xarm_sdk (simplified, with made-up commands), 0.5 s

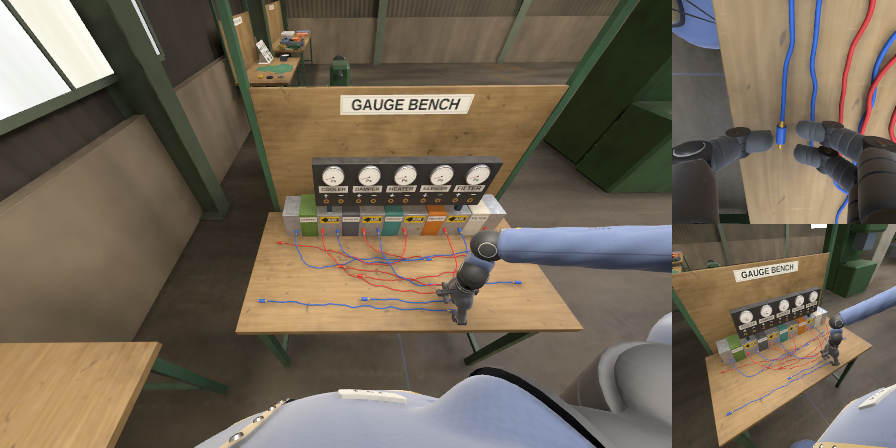R 417 -504 31, -1 -12 -99, 98 -18 2, 23, tips 0 -23 158, 15 22 160, -15 22 160. Base. Camera 133 -21 882, 67 -9 -73, -14 -99 -1
arm.set_servo_cartesian([417.1, -504.0, 30.9, 179.1, 7.1, 79.4])
arm.set_gripper_position(126)
arm.move_thumb(0.0, -23.1, 158.5)
arm.move_index(15.2, 21.9, 159.8)
arm.move_middle(-15.2, 22.1, 160.0)
base.move(0.0, 0.0, 0.0)

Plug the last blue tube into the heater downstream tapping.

arm.set_servo_cartesian([416.3, -499.0, 17.7, 174.1, 6.7, 77.3])
arm.set_gripper_position(125)
arm.move_thumb(0.0, -23.2, 158.5)
arm.move_middle(-15.2, 21.9, 159.9)
